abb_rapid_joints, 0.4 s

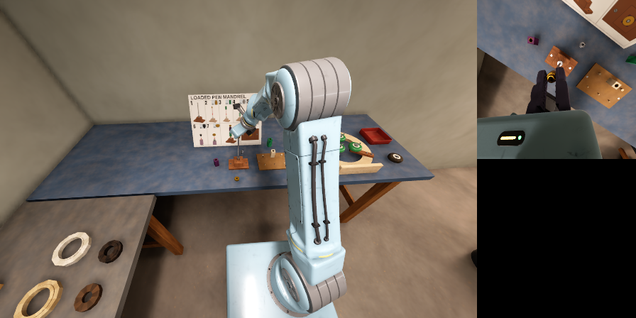R joints -16 25 -11 105 33 39 101, 602 135 1038, 34 35 -87, 70 -72 -1, 14. Torso joints 521. Camera 19 179 1507, 67 -5 -74, -7 -100 0
MoveAbsJ [-16.3,25.5,-10.9,104.7,32.6,39.0,100.7], vmax, fine, tool0;
g_MoveTo 14.3;
Set_torso [521.0];

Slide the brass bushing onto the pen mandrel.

MoveAbsJ [-14.2,28.0,-8.1,107.0,38.2,34.1,96.7], vmax, fine, tool0;
g_MoveTo 0.0;
